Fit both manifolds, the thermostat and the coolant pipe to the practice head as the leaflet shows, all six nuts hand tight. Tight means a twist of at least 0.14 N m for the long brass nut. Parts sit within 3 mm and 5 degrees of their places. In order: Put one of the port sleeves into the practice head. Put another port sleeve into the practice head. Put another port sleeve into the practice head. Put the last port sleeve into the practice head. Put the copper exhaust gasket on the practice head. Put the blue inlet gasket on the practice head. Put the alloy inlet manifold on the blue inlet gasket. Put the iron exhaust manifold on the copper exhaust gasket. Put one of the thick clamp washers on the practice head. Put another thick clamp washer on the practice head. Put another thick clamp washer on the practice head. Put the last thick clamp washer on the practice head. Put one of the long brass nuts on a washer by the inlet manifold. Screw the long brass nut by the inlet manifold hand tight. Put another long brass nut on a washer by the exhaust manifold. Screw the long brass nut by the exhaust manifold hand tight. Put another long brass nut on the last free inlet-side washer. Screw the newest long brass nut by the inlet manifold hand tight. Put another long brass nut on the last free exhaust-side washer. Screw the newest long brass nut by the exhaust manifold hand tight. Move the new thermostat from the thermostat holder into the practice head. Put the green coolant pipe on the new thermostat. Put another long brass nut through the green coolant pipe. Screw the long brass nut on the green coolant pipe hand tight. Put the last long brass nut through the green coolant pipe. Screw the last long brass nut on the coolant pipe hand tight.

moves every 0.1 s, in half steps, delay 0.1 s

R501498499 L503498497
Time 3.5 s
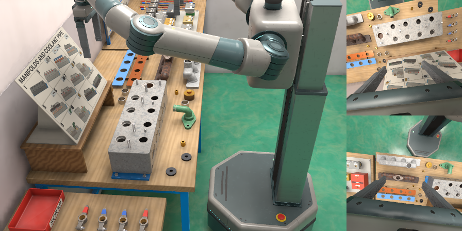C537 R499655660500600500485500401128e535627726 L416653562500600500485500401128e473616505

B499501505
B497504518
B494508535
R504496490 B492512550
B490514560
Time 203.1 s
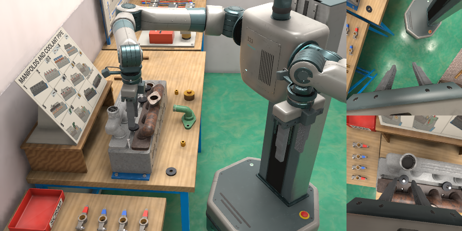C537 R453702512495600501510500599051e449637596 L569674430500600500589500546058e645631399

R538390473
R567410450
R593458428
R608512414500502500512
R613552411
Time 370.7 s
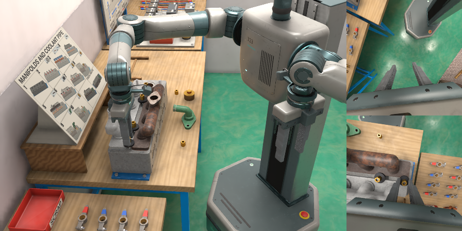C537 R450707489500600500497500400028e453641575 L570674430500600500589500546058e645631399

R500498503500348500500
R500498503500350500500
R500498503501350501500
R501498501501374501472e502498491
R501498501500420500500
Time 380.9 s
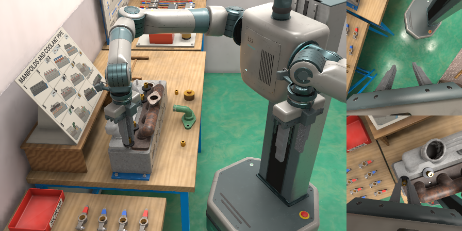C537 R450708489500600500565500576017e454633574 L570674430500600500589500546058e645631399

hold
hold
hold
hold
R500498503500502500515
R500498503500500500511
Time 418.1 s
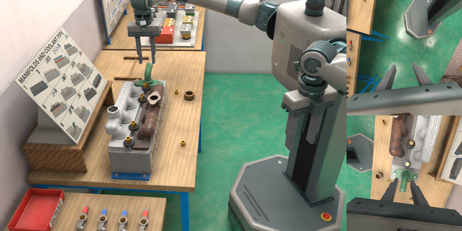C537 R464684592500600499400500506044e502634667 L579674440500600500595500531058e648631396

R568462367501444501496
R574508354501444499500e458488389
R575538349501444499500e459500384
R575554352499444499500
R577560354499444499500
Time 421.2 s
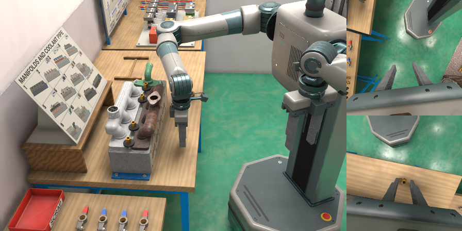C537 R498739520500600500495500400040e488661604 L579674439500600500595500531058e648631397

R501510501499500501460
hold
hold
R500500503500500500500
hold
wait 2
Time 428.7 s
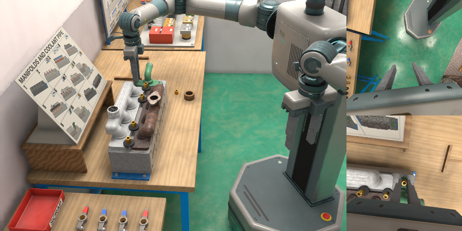C537 R449709595500600500526500597017e499647663 L579674440500600500595500531058e648631396

R501500501500648500500
R501500501500648500500e497498494
R501500501500646500500
R500500500500640500500
R500500500500600500500
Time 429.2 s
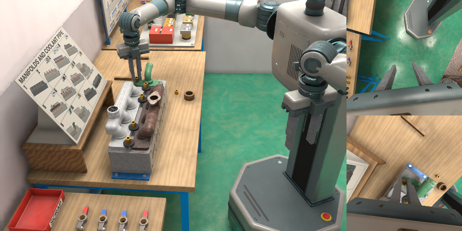C537 R449709595500600500597500526017e499647664 L579674439500600500595500531058e648631396

R500500500500556500500
hold
hold
hold
hold
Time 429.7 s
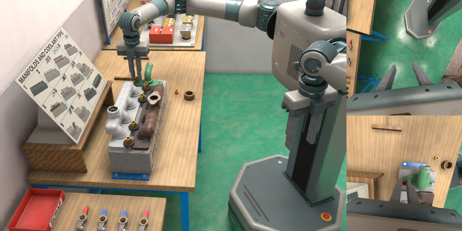C537 R449709595500600500598500481017e499647664 L579674439500600500595500531058e648631396

R501498501
hold
hold
hold
R501498501500500500500
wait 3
R501498501500500500515
R501498501500500500509
R501498501500490500500
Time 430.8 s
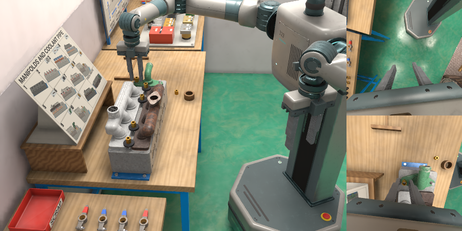C537 R449709595500600500598500481030e499647664 L579674439500600500595500531058e648631396

R501500501500450500500
R500500500500406500500
R500502500500374500500
R500500500500362500500
R501500501500358500500
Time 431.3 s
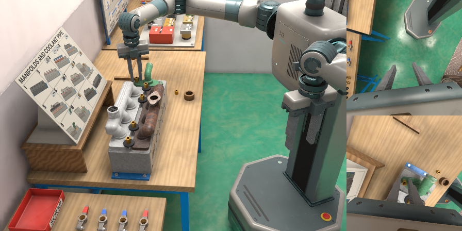C537 R449709594500600500595500532026e499648663 L579674439500600500595500531058e648631396

R501498501500356500500e498496496
R501498501500356500500
R501498501499356501500
R501498501499356501500
R501498501500356500500
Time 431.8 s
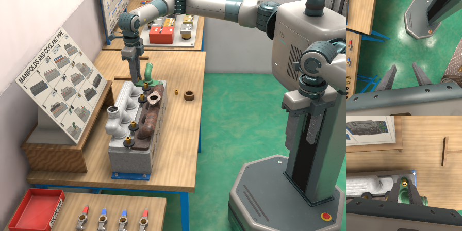C537 R449709594500600500522500598026e499647663 L579674439500600500595500531058e648631397

R501498501500356500500
R501498501500354500500
R501498501500354500500e500500500
R501498501500356500500
R501498501500356500500
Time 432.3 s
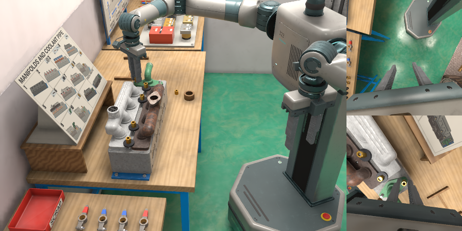C537 R449709595500600500427500569026e499648663 L579674439500600500595500531058e648631396

R503500500500356500500
R503500500500356500500
R501498501500356500500e500496497
R501498501500356500500
R501498501500356500500
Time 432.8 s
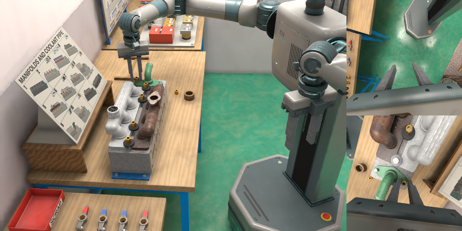C537 R449710594499600500404499474026e499648663 L579674439500600500595500531058e649631396

R501498501500356500500
R501498501501354499500
R501498501501354499500
R501498501500356500500
R501498501500356500500e497500494
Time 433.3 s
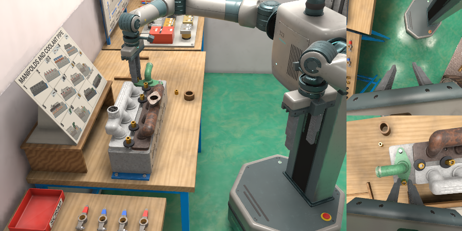C537 R449709594500600500473500404026e499648663 L579674439500600500595500531058e648631396

R503498503500356500500
R501498501500358500475
R501498501500392500500
R501498501500438500500
R501500501500474500500
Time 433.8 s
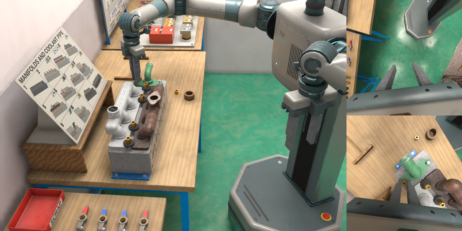C537 R449709594500600500561500421016e499649663 L579674439500600500595500531058e648631396

R501500501500494500500
R501500501500534500500
R501500501500582500500e498496496
R501500501500618500500
R501500501500636500500
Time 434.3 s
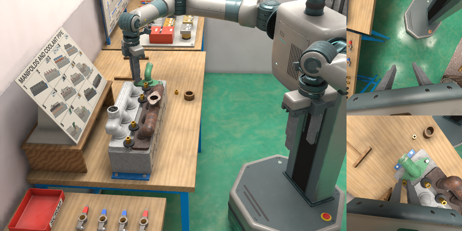C537 R449709594500600500544500410016e499649663 L579674439500600500595500531058e648631396

R501500501500642500500
R501500501500644500500
R501500501500644500500e498498496
R501500501500644500500
R503500500500644500500
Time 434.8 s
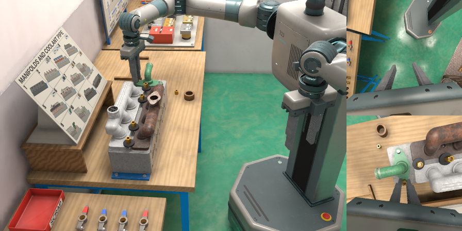C537 R449709595500600500448500415016e499648663 L579674440500600500595500531058e648631396

R501500499500644500500
R501500499500644500500
R501500499500644500500e498498496
R500500500499644501500
R500500500499646501500
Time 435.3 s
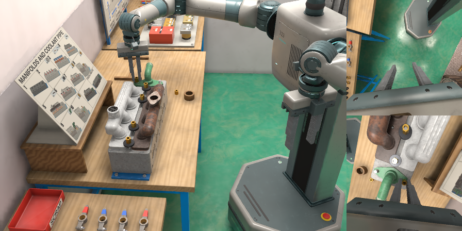C537 R449709595500600500400500500016e499648663 L579674440500600500595500531058e648631397

R500500500499646501500
R499500499500646500500
R499500499500644500500e498496496
R499500499499644501500
R499500499500644503500
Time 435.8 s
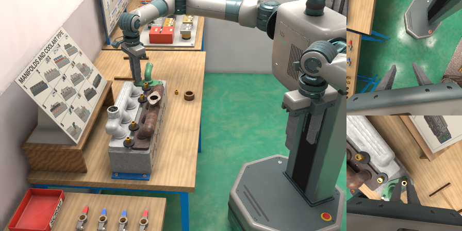C537 R449710595501600500449500586016e499648663 L579674440500600500595500531058e648631396

R497500500500644503500
R497500500500644503500
R497500500501644501500
R499500501501646501500e498496496
R499500501501646501500
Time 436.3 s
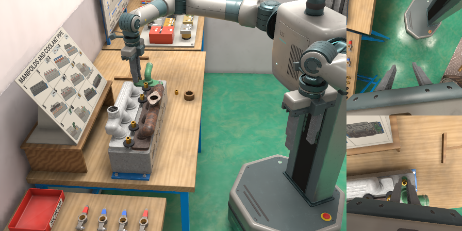C537 R449710594500600500547500588016e499648663 L579674439500600500595500531058e648631396

R499500501501646501500
R499500501501644501500
R499500501501644501500
R499500501501620501500
R500500503500576500500
